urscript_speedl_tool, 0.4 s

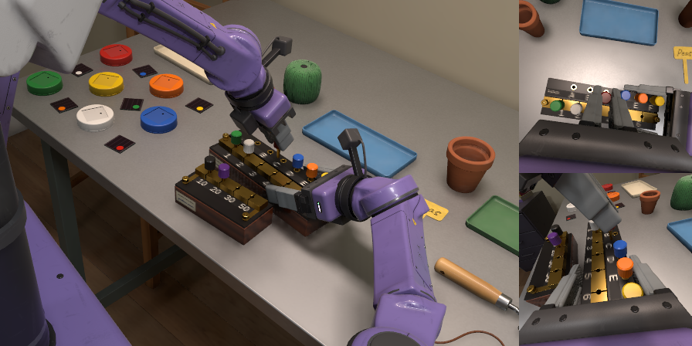R 91 686 846, -62 40 68, 74 0 68, 75. L 65 630 897, 37 86 34, 68 0 -73, 16. Camera 732, 3 62 78, 100 -5 0

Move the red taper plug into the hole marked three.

speedl(in_tool([0.000, 0.000, -0.001, 0.00, 0.00, 0.00]), a=5) # right
rq_move(80) # right
speedl(in_tool([-0.041, -0.016, -0.010, 0.00, 0.00, 0.00]), a=5) # left
rq_move(255) # left
